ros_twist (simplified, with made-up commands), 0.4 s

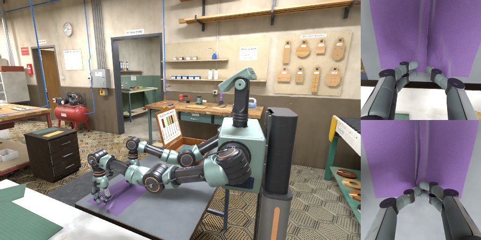R 636 -53 821, 3 12 -99, 98 -19 0, 0, tips 0 -8 144, 12 5 145, -12 5 145. L 690 153 829, 3 -1 -100, -98 21 -3, 15, tips 0 19 148, 12 -13 147, -12 -14 147. Base. Camera 79 882 1458, 26 -93 -24, -96 -27 0

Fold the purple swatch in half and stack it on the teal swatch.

right_twist: {linear: {x: 0.000, y: 0.000, z: 0.000}, angular: {x: 0.00, y: 0.00, z: 0.00}}
right_gripper: {position: 0.000}
right_thumb: {thumb_x: 0.000, thumb_y: 0.000, thumb_z: 0.000}
right_index: {index_x: 0.000, index_y: 0.000, index_z: 0.000}
right_middle: {middle_x: 0.000, middle_y: 0.000, middle_z: 0.000}
left_twist: {linear: {x: -0.086, y: 0.023, z: 0.002}, angular: {x: -0.04, y: -0.17, z: 0.01}}
left_gripper: {position: 0.000}
left_thumb: {thumb_x: 0.000, thumb_y: -0.010, thumb_z: -0.005}
left_index: {index_x: 0.000, index_y: 0.003, index_z: -0.002}
left_middle: {middle_x: 0.000, middle_y: 0.003, middle_z: -0.002}
cmd_vel: {linear: {x: 0.000, y: 0.000}, angular: {z: 0.000}}
